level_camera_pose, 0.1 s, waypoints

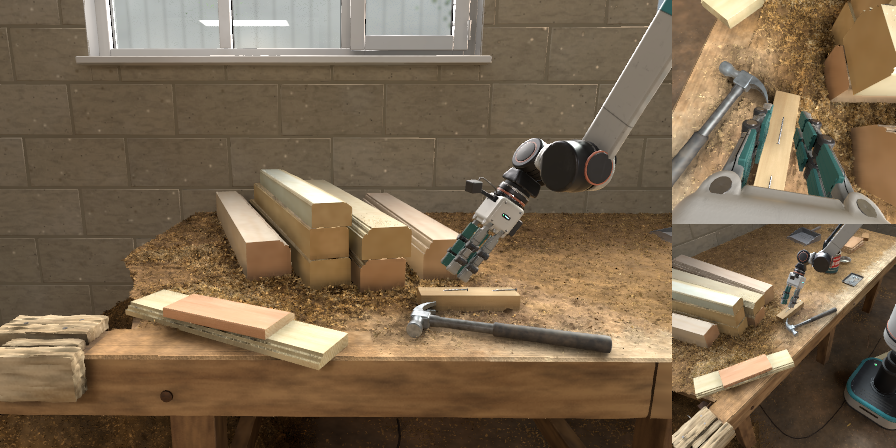R 250 274 915, -57 82 -1, 0 2 100, 40. Camera 1167, 0 20 98, 100 0 0
R563569479443582499500502600040

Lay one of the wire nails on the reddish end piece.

R562575479443582499501502600015
